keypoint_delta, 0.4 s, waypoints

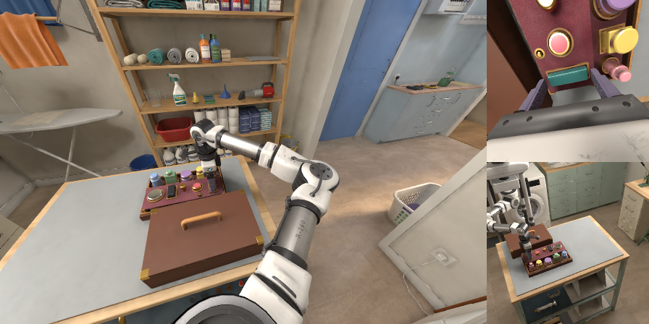R -132 473 474, -1 100 0, -26 0 96, 84. Base. Camera 569, 0 62 78, 100 0 0

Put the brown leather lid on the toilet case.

R501426460503500500501500500 B500500500
